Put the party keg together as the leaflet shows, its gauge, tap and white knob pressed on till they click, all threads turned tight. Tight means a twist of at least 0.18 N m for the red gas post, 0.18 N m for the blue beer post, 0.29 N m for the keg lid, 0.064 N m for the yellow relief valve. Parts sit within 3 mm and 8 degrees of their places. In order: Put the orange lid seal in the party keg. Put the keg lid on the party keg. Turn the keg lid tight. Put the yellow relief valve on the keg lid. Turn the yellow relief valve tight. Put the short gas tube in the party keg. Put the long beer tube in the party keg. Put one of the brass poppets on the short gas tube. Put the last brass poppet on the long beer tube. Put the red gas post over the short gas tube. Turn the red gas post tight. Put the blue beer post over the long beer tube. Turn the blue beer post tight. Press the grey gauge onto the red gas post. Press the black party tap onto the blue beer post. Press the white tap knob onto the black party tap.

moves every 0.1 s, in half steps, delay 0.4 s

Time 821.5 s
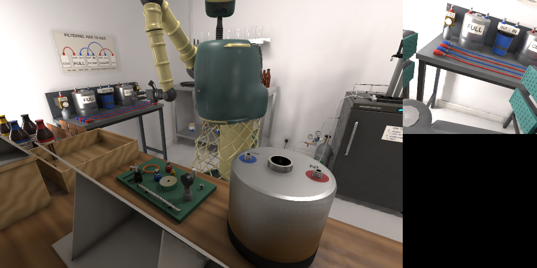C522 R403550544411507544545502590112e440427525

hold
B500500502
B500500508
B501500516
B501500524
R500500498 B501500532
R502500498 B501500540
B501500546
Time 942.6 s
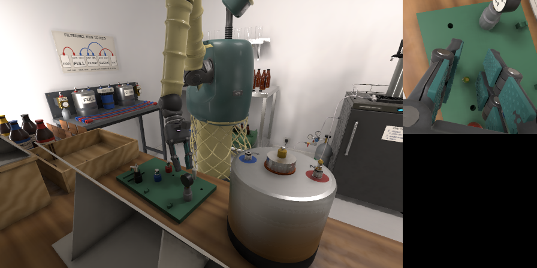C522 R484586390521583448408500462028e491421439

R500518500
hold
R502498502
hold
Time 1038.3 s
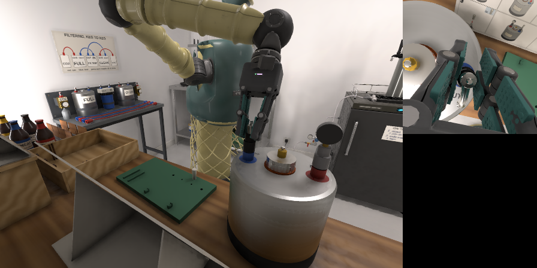C522 R528537347476588460414500551021e437460423

R500470500
R498442502
R494420510498498500500
R485424523498494500500
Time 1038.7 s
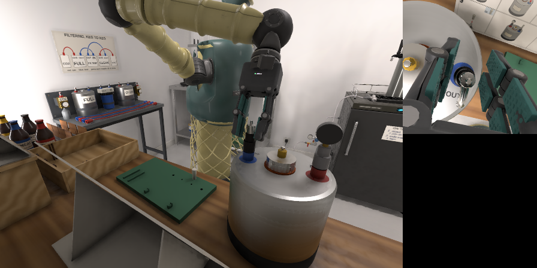C522 R528537347476588460414500551036e437460423

R466468547498488502500
R449520564496482502500
R443554568496478502500
R445568566496478502500e410552534
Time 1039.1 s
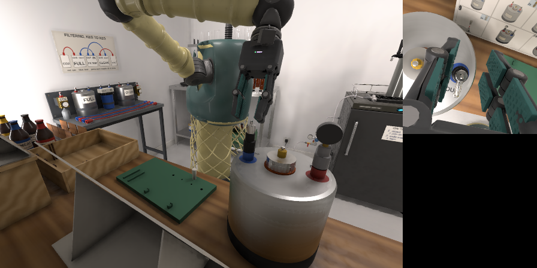C522 R526524348476588459414500551036e435456426

R451574562496478502500
R453576560496478502500
R455578558496478502500
R457580556498476502500
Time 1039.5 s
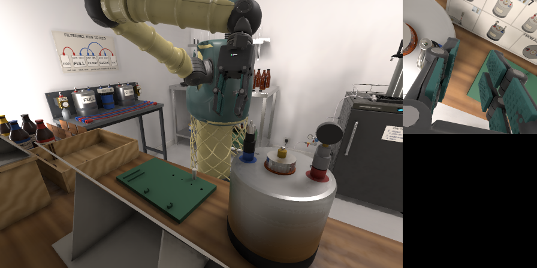C522 R514531363483586452407501536036e415462436

R460584554500476502500
R460586550500478502500
R462590548500478502500
R466588543500478500500
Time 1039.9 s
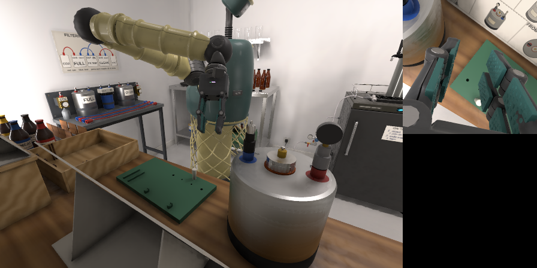C522 R506546374489584447402501521036e403471442

R474584533500482500500
R483574523500488500500
R493556514
R498534506500498500500
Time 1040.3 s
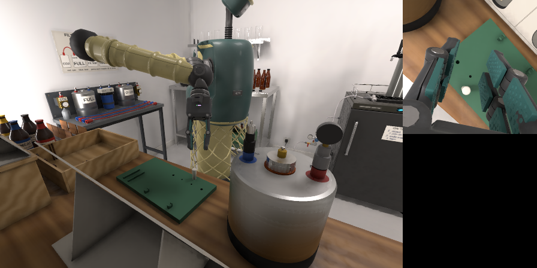C522 R497567386499584446400500502036e386490453

R500516502
hold
hold
hold
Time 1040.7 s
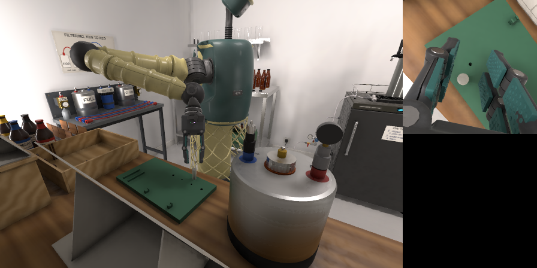C522 R494579389502584446400500497036e383496455

hold
hold
R502498500
Re500506500
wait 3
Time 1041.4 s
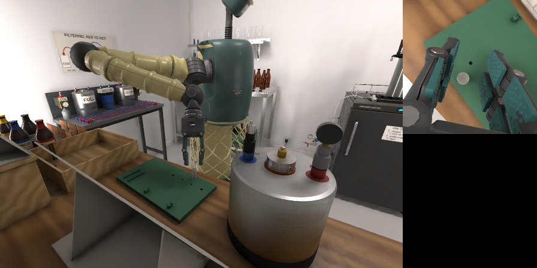C522 R494580389502584446400500496036e383496455

R502518500500500500497
R502536498
R500538498
R500526500
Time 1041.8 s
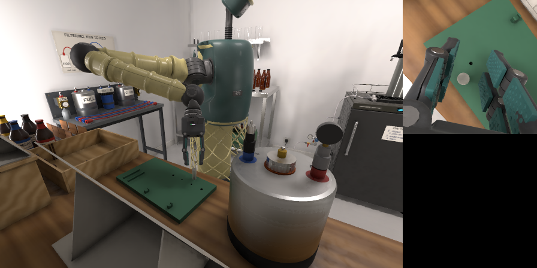C522 R494580389502584446400500496036e383497455

R500512500
hold
hold
R502500502500500500475
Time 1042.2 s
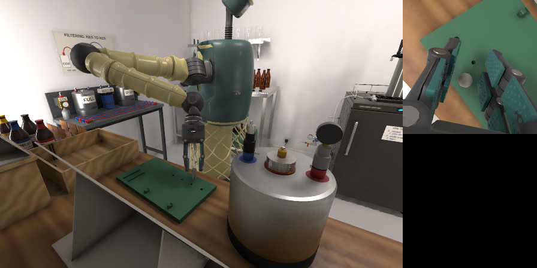C522 R494587389502584446400500496033e385498453

hold
hold
hold
R500494500
R502474498
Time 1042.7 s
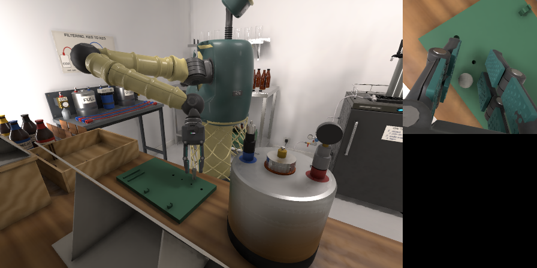C522 R494588389502584446400500496028e385498452

R506450494
R515426485500498500500
R523410475500496500500
R529404467500494500500
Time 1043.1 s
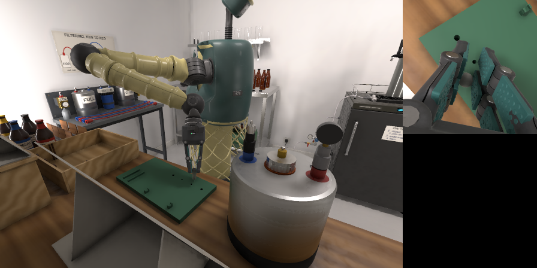C522 R494587389502584446400500496015e385498452

R534404463500494500500
R536408460500494500500
R540408456498494500500e531452479
R540410454498492500500e535450480
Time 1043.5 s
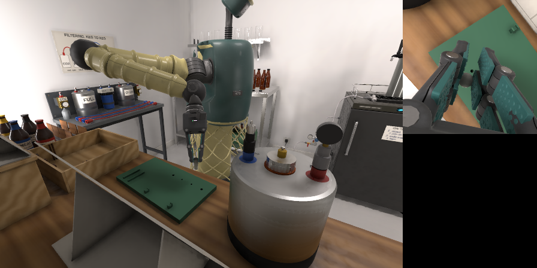C522 R498570385504584446400500494015e386490453

R540412452500492500500e537448480
R542412452500494500500e541450478
R544414450498494500500e543452478
R544416448498494500500e545452478
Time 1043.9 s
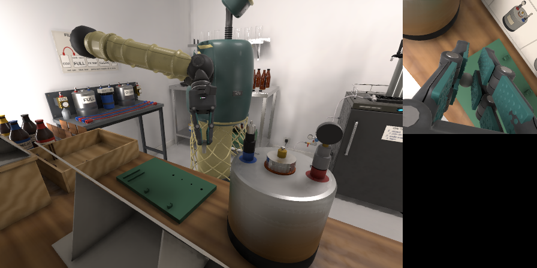C522 R504553377506584446400500490015e391482450

R546416446498494500500e549454476
R548422446498494500500
R551430444500494500500
R549452444500494500500
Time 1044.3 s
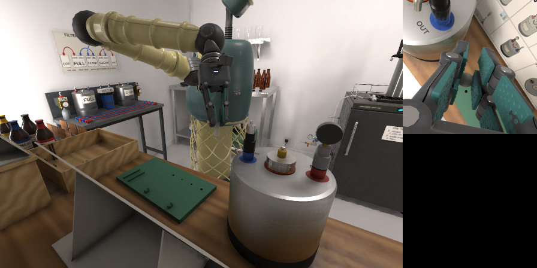C522 R514532364508584446401500484015e402468444

R542474450498496500500
R528502467
R511520488498498498500
R500518500
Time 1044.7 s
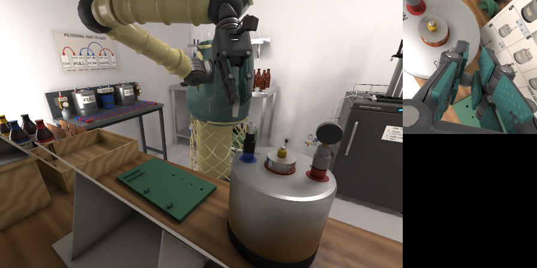C522 R523518354510584447402500481015e411461440

hold
hold
hold
hold
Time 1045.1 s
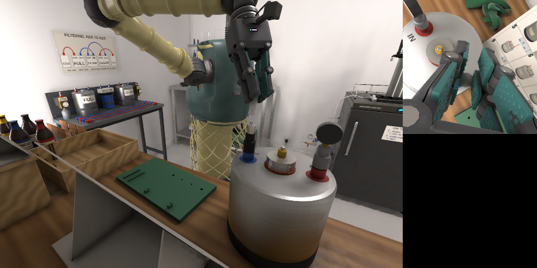C522 R530517346511584447402500479015e418459435

R500500500
R500500500
hold
hold
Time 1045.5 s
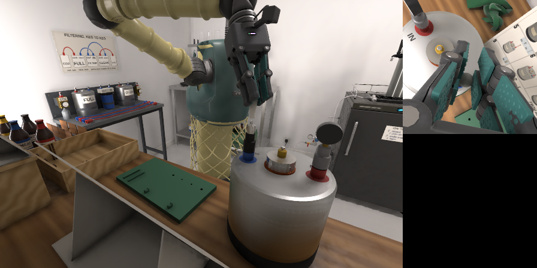C522 R529517347512584447402500478015e418459435

R502502502
R502508504
R502514502
R500518502
R500518502
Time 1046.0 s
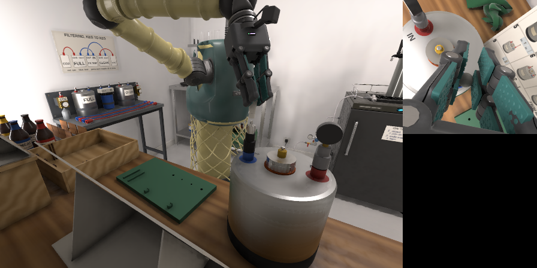C522 R529518346512584447402500478015e418460435

R500518502
R500514500
R502516500
hold
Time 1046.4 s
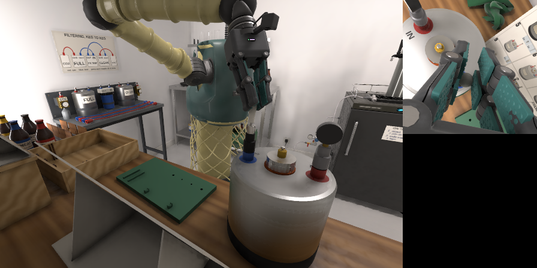C522 R529521347512584446402500478015e417461435

R500516500
hold
hold
R500506500
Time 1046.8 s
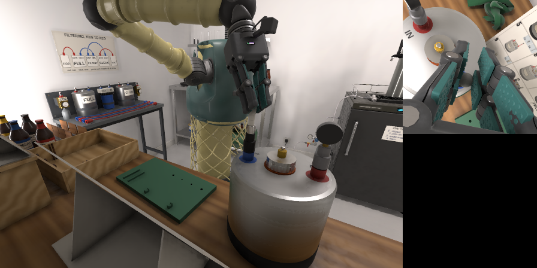C522 R529522347512583446402500478015e417461435

R500498500
hold
R500496502
hold
hold
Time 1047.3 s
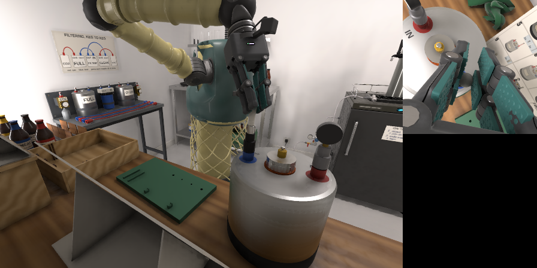C522 R529522347512584446402500478015e417461435

R500498502
hold
hold
hold
R500498502500500500500
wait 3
R500498502500502500540
R500498502500502500540
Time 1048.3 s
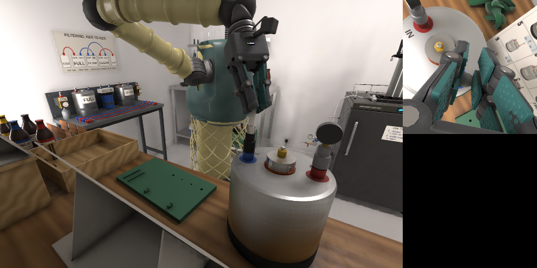C522 R529522347513584447403501478015e417461435

R502498502500500500540
R502500500500500500530
hold
hold
R502494502
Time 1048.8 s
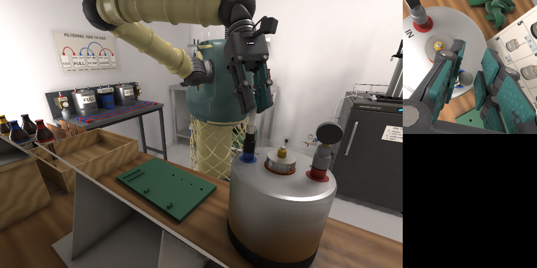C522 R529522347513584447402501478034e417461435

R502476502500500502500
R500456506
R497442520
R492438538
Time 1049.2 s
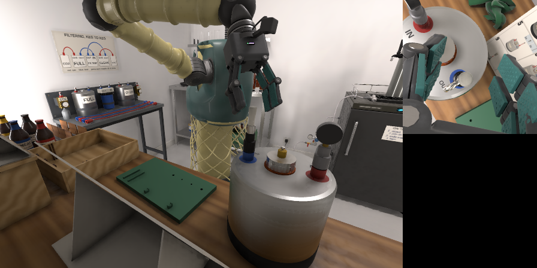C522 R529522347513584447402501478064e417461435

R487452561
R485470575
R487482571
R489488558
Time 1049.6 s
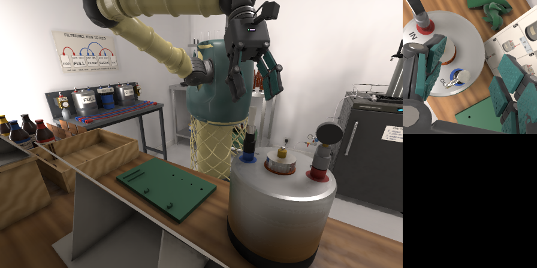C522 R529514348512584447402500478064e417458437

R492492542
R495494528
hold
hold
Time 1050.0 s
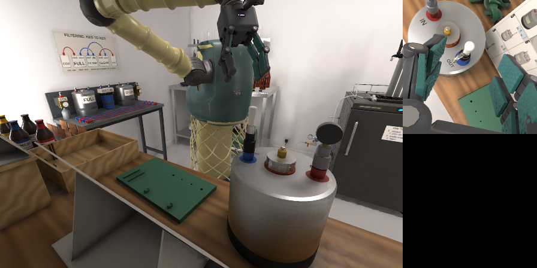C522 R526506362512584446402500478064e410456444

R502500500
hold
hold
hold
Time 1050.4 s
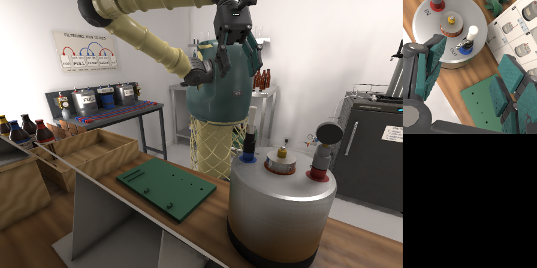C522 R524505369512584447402500478064e407456447

hold
hold
hold
hold
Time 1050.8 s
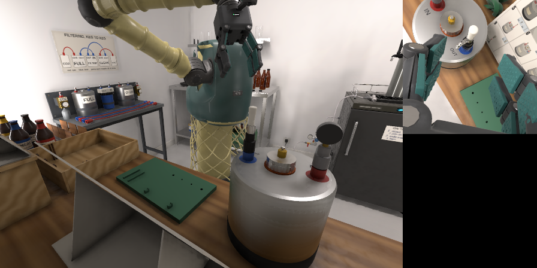C522 R524505369512584447402500478064e407456447

hold
hold
hold
hold
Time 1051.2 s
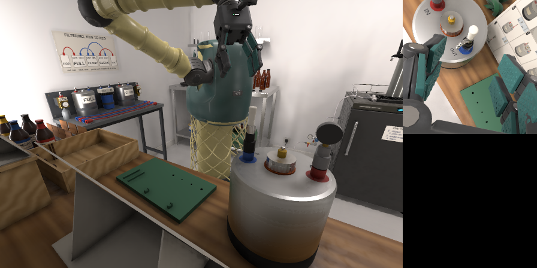C522 R524505369512584447402500478064e407456447

hold
hold
hold
hold
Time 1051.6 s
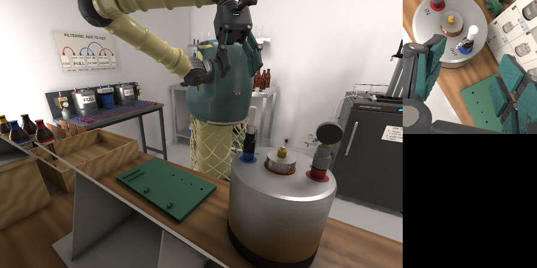C522 R524505369512584447402500478064e407456447

done
